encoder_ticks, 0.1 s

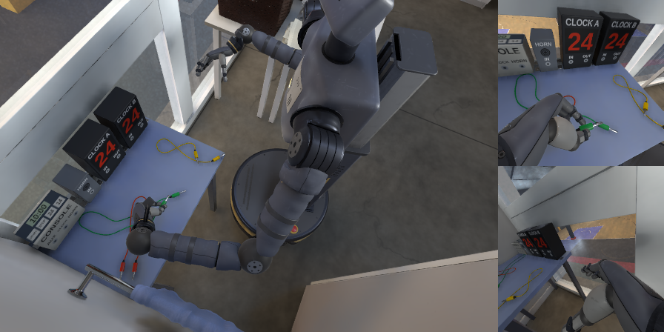R joints -16 19 23 106 79 -67 -1, 416 -269 91, 6 81 -58, 100 -7 0, 96, tips 15 -12 123, 21 106 124, 4 106 125, -13 107 122, -28 104 102. L joints 16 42 -10 81 81 -78 -3, 484 306 70, -40 -52 -75, -91 30 27, 1, tips 17 -35 124, 16 -57 126, 7 -45 63, -10 -43 56, -22 -42 51. Torso joints 634. Base. Camera 232 559 1052, -2 -42 -91, -99 -14 9
1869,2263,2308,3258,2945,1290,2042,96,15,-12,123,21,106,124,4,106,125,-13,107,122,-28,104,102,2229,2528,1931,2964,2969,1166,2015,1,17,-35,124,16,-57,126,7,-45,63,-10,-43,56,-22,-42,51,634,0,0,2048

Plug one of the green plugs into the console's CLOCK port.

1870,2263,2308,3257,2944,1290,2042,96,15,-12,123,21,106,124,4,106,125,-13,107,122,-28,104,102,2219,2532,1945,2977,2933,1202,2123,0,18,-47,120,18,-46,122,7,-44,64,-11,-43,56,-22,-42,51,634,0,0,2048
